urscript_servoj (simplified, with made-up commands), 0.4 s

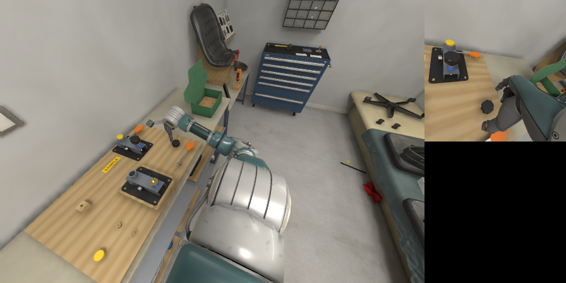R joints 2 47 12 95 28 -69 41, 511 -503 179, 12 8 -99, 74 -67 4, 54, tips 15 -1 124, 15 94 126, 7 43 74, -10 40 66, -21 39 59. Torso joints 811. Base. Head -68 49. Camera 81 -79 750, 24 -61 -75, -93 -37 0
servoj([0.0401, 0.8122, 0.2110, 1.6593, 0.4826, -1.2075, 0.7124])
rq_move(111)
set_thumb([0.015, -0.001, 0.124])
set_index([0.015, 0.094, 0.126])
set_middle([0.007, 0.043, 0.074])
set_ring([-0.010, 0.040, 0.066])
set_little([-0.021, 0.039, 0.059])
set_torso([0.811])
set_base([0.000, 0.000, 0.0000])
set_head([-1.1936, 0.8500])

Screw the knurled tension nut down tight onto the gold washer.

servoj([0.1110, 0.8298, 0.0830, 1.3629, 0.5594, -0.9495, 0.4166])
